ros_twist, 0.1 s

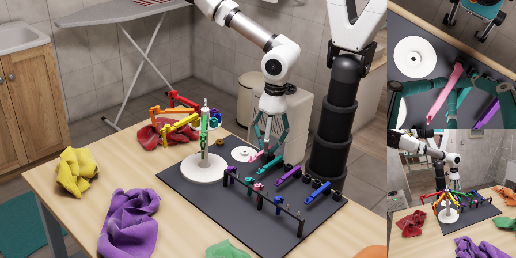R 411 -34 67, 2 0 -100, 9 100 0, 12, tips 0 -14 199, 9 7 198, -9 7 199. Base. Camera 1308 514 803, -61 -58 -54, -69 72 0

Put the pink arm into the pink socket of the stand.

twist: {linear: {x: 0.039, y: -0.099, z: 0.167}, angular: {x: 0.04, y: 0.04, z: -1.31}}
gripper: {position: 0.000}
thumb: {thumb_x: 0.000, thumb_y: 0.000, thumb_z: 0.000}
index: {index_x: 0.000, index_y: 0.000, index_z: 0.000}
middle: {middle_x: 0.000, middle_y: 0.000, middle_z: 0.000}
cmd_vel: {linear: {x: 0.000, y: 0.000}, angular: {z: 0.00}}
